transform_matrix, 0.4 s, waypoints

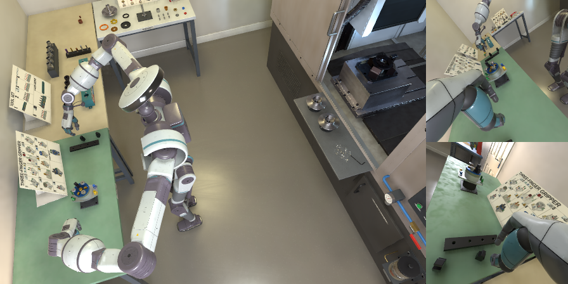R 571 -436 107, 0 1 -100, 60 80 0, 11, tips 21 36 153, 23 81 155, 9 54 93. L 543 327 201, 2 1 -100, -6 100 0, 19, tips 22 -31 153, 23 -85 155, 9 -55 93. Base. Camera -76 993 1805, -11 -52 -84, -96 28 -5
right matrix: -0.797 0.604 -0.002 0.571 0.604 0.797 0.006 -0.436 0.005 0.003 -1.000 0.107; gripper: 0.011; thumb: 0.021 0.036 0.153; index: 0.023 0.081 0.155; middle: 0.009 0.054 0.093
left matrix: -0.998 -0.061 0.017 0.543 -0.061 0.998 0.006 0.327 -0.017 0.005 -1.000 0.201; gripper: 0.019; thumb: 0.022 -0.031 0.153; index: 0.023 -0.085 0.155; middle: 0.009 -0.055 0.093
base: 0.000 0.000 0.000

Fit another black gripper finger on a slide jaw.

right matrix: -0.796 0.605 0.000 0.573 0.605 0.796 -0.001 -0.445 0.000 -0.001 -1.000 0.075; gripper: 0.012; thumb: 0.021 0.035 0.153; index: 0.023 0.080 0.155
left matrix: -0.999 -0.052 0.007 0.544 -0.052 0.999 0.002 0.327 -0.007 0.002 -1.000 0.202; gripper: 0.018; index: 0.022 -0.085 0.154
